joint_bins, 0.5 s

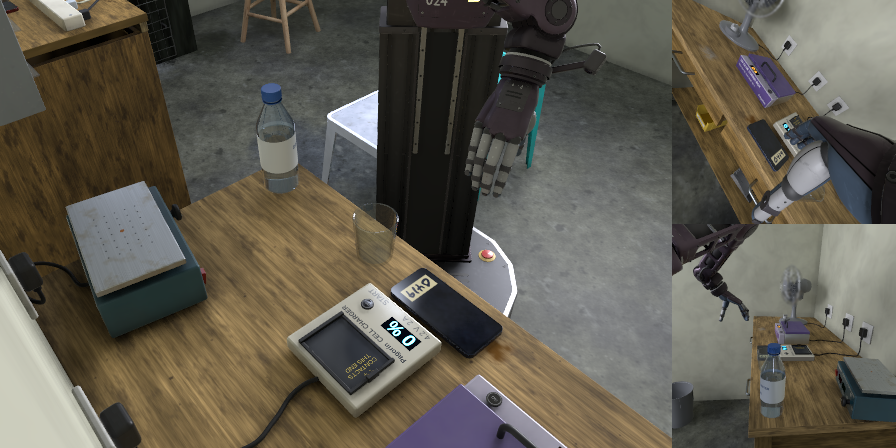R joints 118 -1 -123 103 -100 74 -51, 478 58 167, 0 0 -100, 91 -42 0, 81, tips 13 -10 103, 18 89 104, 3 90 105, -11 90 102, -24 88 86. Torso joints 646. Camera 1136 -98 655, -74 -9 -67, -9 100 -3

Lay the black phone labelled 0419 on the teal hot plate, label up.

82 126 110 50 125 129 118 255 128 128 128 128 128 128 128 128 128 128 128 128 128 128 128 127
